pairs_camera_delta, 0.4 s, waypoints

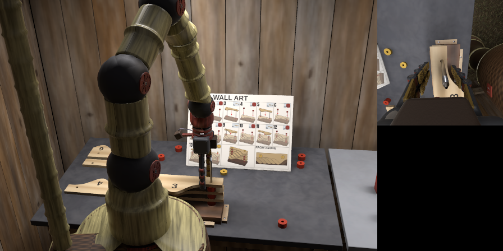R 53 181 1545, 5 89 46, -16 46 -87, 62. Camera 1015, -4 -88 -47

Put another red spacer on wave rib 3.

position x=+19 y=-20 z=-20 rotation rx=+0.1 ry=-0.1 rz=+0.2
